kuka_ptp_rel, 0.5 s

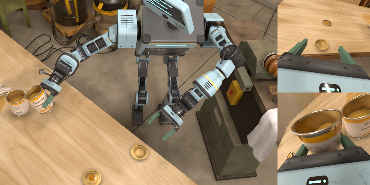R joints 24 51 40 110 -153 62 50, 488 -700 186, 72 -54 -42, -69 -64 -34, 90. L joints 147 5 -130 80 -33 -5 -26, 673 -121 191, 49 -75 -44, -84 -54 -2, 104. Torso joints 247. Camera 1421 -355 1402, -63 10 -77, 8 99 7

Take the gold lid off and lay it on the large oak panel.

R: PTP_REL {A1 -0.03, A2 -0.01, A3 0.05, A4 0.03, A5 0.02, A6 0.01, A7 -0.01}
R: GRIP(80.1)
L: PTP_REL {A1 3.08, A2 1.72, A3 -0.46, A4 3.18, A5 0.90, A6 0.10, A7 0.36}
